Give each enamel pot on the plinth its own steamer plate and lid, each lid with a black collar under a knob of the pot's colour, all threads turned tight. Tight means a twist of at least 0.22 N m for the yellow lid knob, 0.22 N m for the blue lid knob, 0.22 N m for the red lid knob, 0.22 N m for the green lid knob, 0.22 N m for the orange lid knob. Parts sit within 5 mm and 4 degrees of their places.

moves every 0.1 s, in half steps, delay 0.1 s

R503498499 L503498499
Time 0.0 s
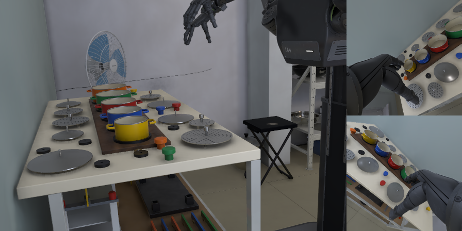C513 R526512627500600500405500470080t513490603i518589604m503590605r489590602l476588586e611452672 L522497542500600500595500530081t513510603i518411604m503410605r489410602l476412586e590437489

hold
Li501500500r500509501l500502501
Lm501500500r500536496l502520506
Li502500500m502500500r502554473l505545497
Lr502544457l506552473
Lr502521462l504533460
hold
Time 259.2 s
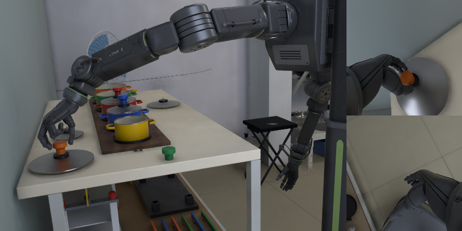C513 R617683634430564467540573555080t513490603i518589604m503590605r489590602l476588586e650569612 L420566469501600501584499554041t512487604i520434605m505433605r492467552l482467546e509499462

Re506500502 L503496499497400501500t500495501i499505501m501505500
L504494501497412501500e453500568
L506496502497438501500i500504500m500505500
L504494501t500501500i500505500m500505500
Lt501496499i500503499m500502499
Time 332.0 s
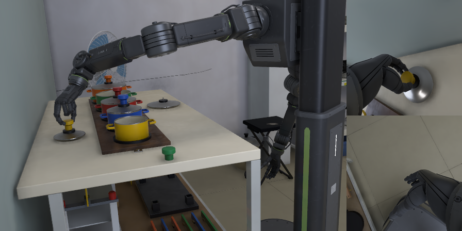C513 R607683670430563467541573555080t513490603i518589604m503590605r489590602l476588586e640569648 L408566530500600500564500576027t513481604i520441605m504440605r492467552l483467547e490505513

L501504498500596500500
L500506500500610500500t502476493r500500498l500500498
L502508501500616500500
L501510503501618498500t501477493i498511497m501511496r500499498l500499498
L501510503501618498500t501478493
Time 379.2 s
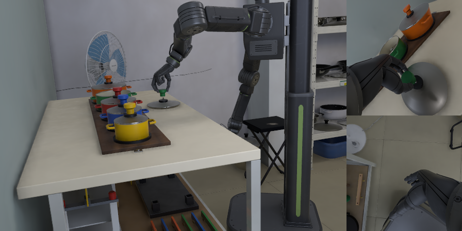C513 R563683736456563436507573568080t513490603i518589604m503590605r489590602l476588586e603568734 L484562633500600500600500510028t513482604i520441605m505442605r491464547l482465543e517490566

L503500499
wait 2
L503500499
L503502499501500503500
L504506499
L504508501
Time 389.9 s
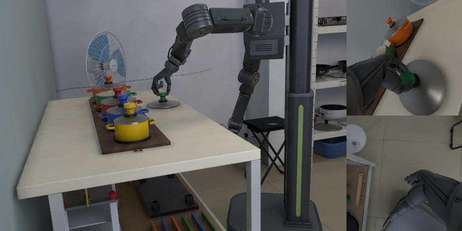C513 R563683735456563436507573568080t513490603i518589604m503590605r489590602l476588586e602568733 L484566634500600499591499459028t513482604i520441605m505442605r492466550l482467544e523492557

L502508501501614498500m500509497r500499498l500499499e523504470
L503510499503608499500t501482495e510496489
L502510501504602501500t501480495m500510497e499504502
L502510501504598501500t502478493i499511497m500511496r499499499l500499499e494522506
L502510501502600501500t502475492i499513496m500512496
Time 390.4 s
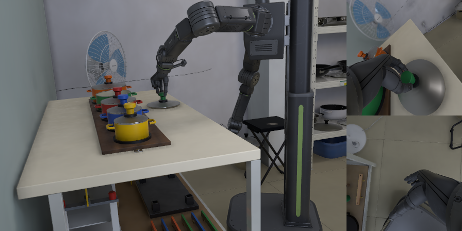C513 R563683736456563436507573568080t513490603i518589604m503590605r489590602l476588586e602568733 L484566634500600498543498410028t512482604i520441605m505441605r492466548l482466543e525491554

L504510501503608499500m500512496
L504508501503616497500r500499499
L506506500503622497500i498512497
L506506500503618497500e452520570
L506504500501606496500
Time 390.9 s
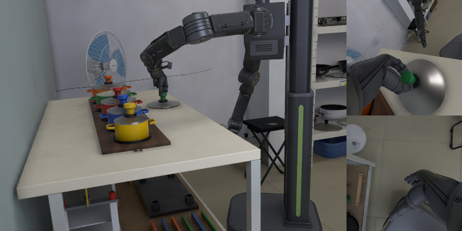C513 R563683736456563436507573568080t513490603i518589604m503590605r489590602l476588586e602569733 L484567634499600499466498406028t513482604i520441605m505442605r491464547l482465543e521499560

L504500499501586498500t501484496i499508498m500507498
L503498497501556498500t500497500i500501500m500501500
L503496497501522498500t500501500i500499500m500499500
L503496497498480499500t500501500i500499500m500499500e507492487
L503496497498444499500t500501500i500498500m500498500
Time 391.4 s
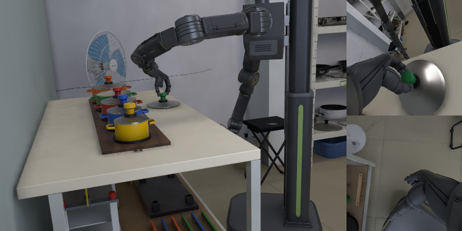C513 R563683736456563436507573568080t513490603i518589604m503590605r489590602l476588586e602569733 L484566634500600500429500430031t513484604i520440605m505440605r491464547l482465542e515500570

L504498499500412500500t500502500i500498500m500498500
L504498501502392501500t500505500i500495500m500494500r500501502l500501502e543480432
L502498501502382501500t500504500r500501503
L502496501502380501500t500502500r500502506l500502505
L502498501502388501500r500501505l500500503
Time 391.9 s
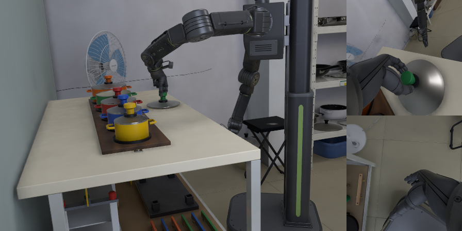C513 R563683736456563436507573568080t513490603i518589604m503590605r489590602l476588586e602569733 L484566633500600498496498400042t512488604i520434605m505434605r492466550l482466545e523495557

L501496503504396501500i500499500l500500502
L503496503504400501500r500499503l500500501
L503496503504402501500r500500502l500500501
L501496503504400501500r500500502l500500501
L497496501501390503500l501500501
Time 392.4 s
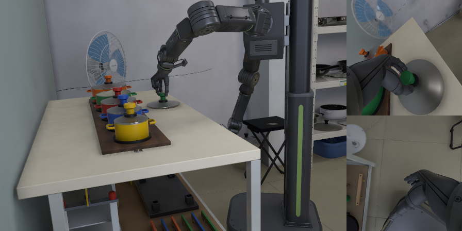C513 R563683736456563436507573568080t513490603i518589604m503590605r489590602l476588586e602569733 L485566634501600498564498423042t512488604i520434605m505433605r492466555l481466548e526492553

L496496501501382504500l501501502
L496496501501376504500e463526544
L496496499502380505500t500495500i500504500m500504500
L500496500501394504500i500505500m500505500e450496569
L503496499499416504500t500495500i500505500m500505500e455480569
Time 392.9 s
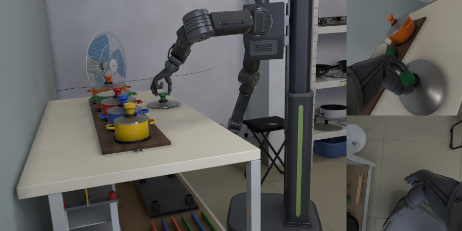C513 R563683736456563436507573568080t513490603i518589604m503590605r489590602l476588586e602569733 L484566633501600500599499488038t513486604i520435605m505435605r492466556l482467550e522497559

L503498499497448503500t500496500i500505500m500505500
L503498499497474501500t500501500i500504500m500505500
Lt501497500i500501500m500501500
Lt502487497i499504499m500504498r500500498l500500499
Lt503476494i499508498m500508497l500500498
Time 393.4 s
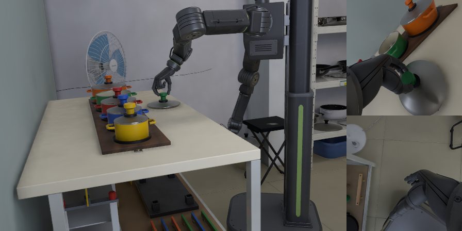C513 R563683736456563436507573568080t513490603i518589604m503590605r489590602l476588586e602569733 L484566634500600500598500518031t512484605i520440605m505440605r492466556l482467550e516494567

Lt503475492i498511497m500511496r500500497l501500498
Lt502475493i498514497m500513496l501499498
Lr500500498l501499498
L501500498500514500500r500500498l500500498e504488495
L501502498500538500500t502476492r500500498l500500498
L500504500500568500500t502478493i499512497m500511496r500500498l500500498e528484457
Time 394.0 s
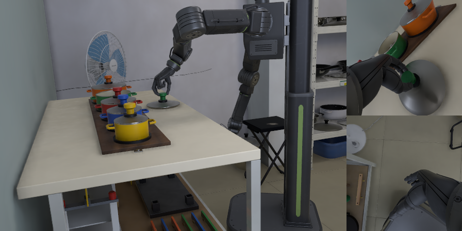C513 R563683736456563436507573568080t513490603i518589604m503590605r489590602l476588586e602569733 L484566634500600499599500514028t513481605i520440605m505441605r492466551l483467546e516494567

L500504500501594498500t501479494i499511497m500510497r500500498
L500506500501610498500t501480494i499510497m500509497r500500498l500499498
L502508501503618499500r500499498e544506441
L502508501502618501500e537510456
L504510501502612501500t502477494i499511498m500510497l500499499e519500477
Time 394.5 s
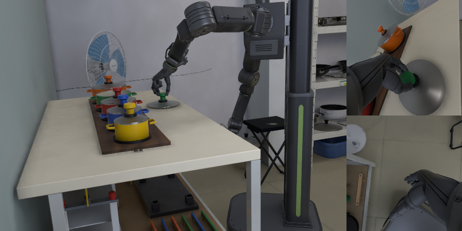C513 R563683736456563436507573568080t513490603i518589604m503590605r489590602l476588586e602568733 L484566634501600499585498448028t512481604i520441605m505441605r492466548l482466543e523491557

L502510501502604501500t503475492i499512497m500511496r500499499e503488499
Re501500503 L502510501502598501500m500512496e496506505
L499510502502594501500e494536504
L501512503503598499500t504475492r499499499
L504512501503606499500
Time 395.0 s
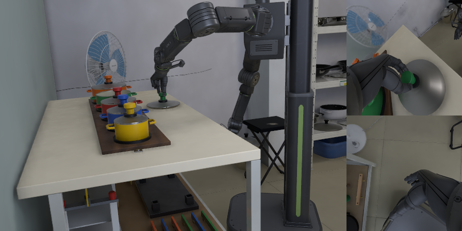C513 R563683736456563436507573568080t513490603i518589604m503590605r489590602l476588586e602569733 L484566634500600498528498404028t512482604i521441605m505441604r492465547l482465543e525492554

L506510502503616497500
L506508502503622497500e458534559
L506506502503618497500e452520570
L506506500503606497500
L506502500503582499500t501485497i499506499m500506499
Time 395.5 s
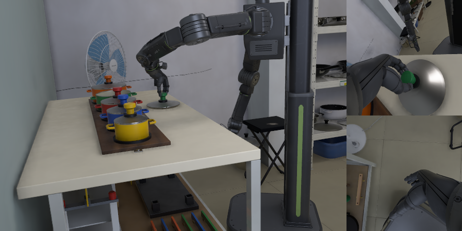C513 R563683736456563436507573568080t513490603i518589604m503590605r489590602l476588586e602569733 L484566634499600499450499413028t512482604i521441605m505442604r491464547l482465542e519500563

L505500498501554498500t500499500i500501500m500501500e477500541
L503498497501518498500t500501500i500499500m500499500
L503498497500476500500t500501500i500498500m500498500
L505498498500440500500t500501500i500498500m500498500
L504498499500408500500t500502500i500497500m500498500e536488439
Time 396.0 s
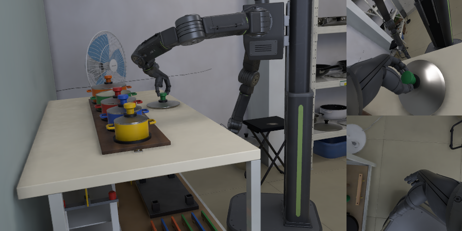C513 R563683736456563436507573568080t513490603i518589604m503590605r489590602l476588586e603569734 L484566634500600500438499421033t512484604i521439605m505439605r491464547l482465542e516500567

L502498501500390500500t500505500i500495500m500494500r500500501l500501501
L501498503500382500500r500502505l500502504
L501498503502382501500t500502500i499497500r500501504l500501503e539464450
L501496503504386501500l500500504
L504496501504392501500r501502503l501501503e522472474
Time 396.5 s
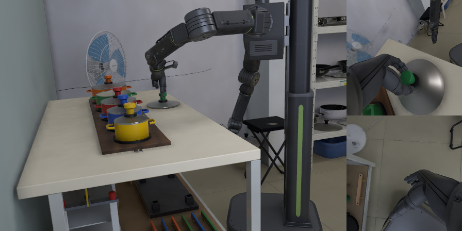C513 R563683736456563436507573568080t513490603i518589604m503590605r489590602l476588586e603568734 L484567634500600498506498400042t512488604i520434605m505433605r491465551l481466546e523496557

L506496502504394499500l501501503e521506478
L504496501504394501500r500501503l501501502
L497496501503386503500
L494494500502380505500l500500501
L494494500502376505500r500499501
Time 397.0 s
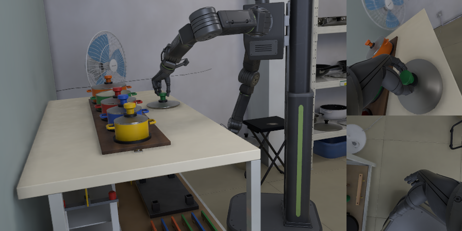C513 R563683736456564436507573568080t513490603i518589604m503590605r489590602l476588586e603569734 L485567633502600499575498433042t512488604i520434605m505433605r492467554l482467549e527496552

L496496501501376504500t501498500i500501500m500501500e455516556
L498496499501386504500t501495500i500505500m500507500e448502569
L500496500499402504500m500510500e447486573
L503498499499432502500t500495500m500504500e461482558
L503498499497462501500t500496500i500504500m500504500
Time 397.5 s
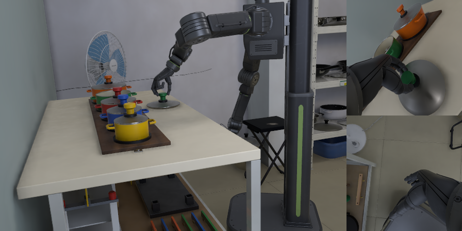C513 R563683736456563436507573568080t513490603i518589604m503590605r489590602l476588586e602569733 L484566634500600501600500507033t513484604i520438605m506440605r492466555l482467550e519499562

Lt500501500i500504500m500499500
Lt501500500i500502500
Lt501491499i500502500m500503499
Lt502480495i499506498m499508497r500500498l500500498
L503500499500510500500t501486497i499504499m500506498l501500498e501492496
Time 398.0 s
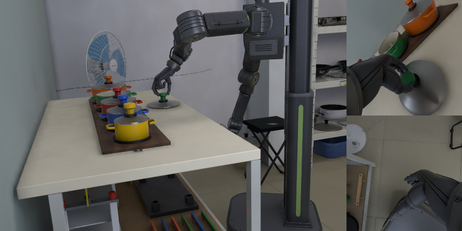C513 R563683736456563436507573568080t513490603i518589604m503590605r489590602l476588586e602569733 L484566633500600500598500518030t513483605i520440605m506440605r492466555l482467550e516497566

L500502500500534500500t501487497i499506499r500500498e511486481
L500502500500562500500t501485496i499507498m500507498r500500498l501499498
L500504500501588498500t501484496i499509498m500508498r500500498
L500504500501608498500t501481495i499509498m500509498r500500498l500500498e544486441
L502506501501618498500t501479494i499511498m500510497r500500498l500500498
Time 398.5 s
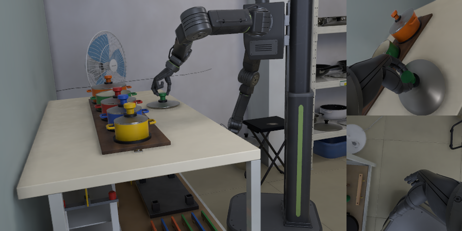C513 R563683736456563436507573568080t513490603i518589604m503590605r489590602l476588586e602568733 L484566634501600499598499482028t513481604i520440605m505441605r492466552l483466547e520495561

L502508501502618501500t501476493m500511497r500500498e533492461
L504508501502612501500t501477493r500500498l500500498e521490478
L504510501502604501500r500499498l500499498e505484498
L502510501502598501500i499511497e496500505
L499510502502594501500e494530506
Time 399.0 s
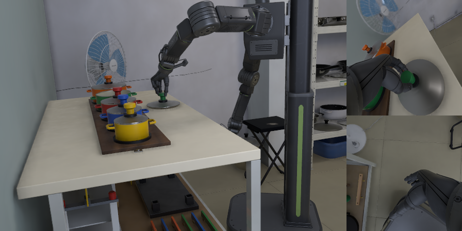C513 R563683735456563436507573568080t513490603i518589604m503590605r489590602l476588586e602568733 L484567634500600498549498413028t511481604i520440605m505441605r492466548l482466543e525491554

L501510503503596499500
L504510501503606497500r499499499l500499499
L506510502503616497500
L508508503503622497500
L508506503503620497500e455524569
